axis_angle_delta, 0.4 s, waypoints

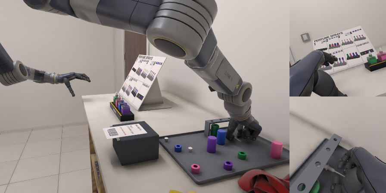R 449 -615 843, 18 21 -96, 74 -67 -1, 7, tips 17 31 107, 18 63 108, 7 44 74, -10 40 66, -22 39 59. L 604 198 929, 16 -73 -66, -57 48 -66, 96, tips 15 12 123, 21 -106 124, 4 -106 125, -13 -107 122, -28 -104 102. Base. Camera -263 -584 1149, 89 39 -24, 41 -91 1

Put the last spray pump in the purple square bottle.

right position: 1.4 1.6 -0.5; rotation: 0.12 -0.99 -0.10 0.3; thumb: 0.0 -0.1 0.0; index: 0.0 0.1 0.0; middle: 0.0 0.0 0.0; ring: 0.0 0.0 -0.1; little: 0.0 0.1 0.0
left position: 0.0 0.0 0.0
base: 0.0 0.0 0.0
